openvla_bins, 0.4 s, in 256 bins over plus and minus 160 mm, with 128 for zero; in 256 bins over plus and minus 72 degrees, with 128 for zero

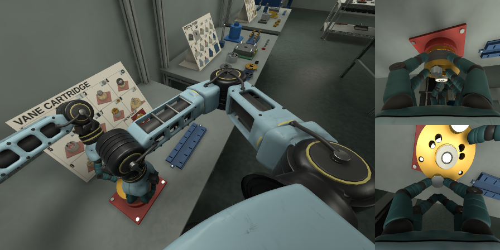R -123 192 440, 0 65 76, 20 -75 63, 17, tips 18 -16 130, 19 17 130, -19 6 130, -19 -4 131. L -226 152 487, 32 83 46, 73 -52 45, 32, tips 19 25 131, 19 -24 131, -19 -25 131, -19 25 131. Base. Camera 574, 0 -65 -76

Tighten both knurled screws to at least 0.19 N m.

128 128 128 128 128 128 6 128 128 128 128 128 127 128 128 128 128 128 128 125 134 123 128 89 83 75 128 128 128 128 128 128 128 128 128 128 128 128 128 128 128
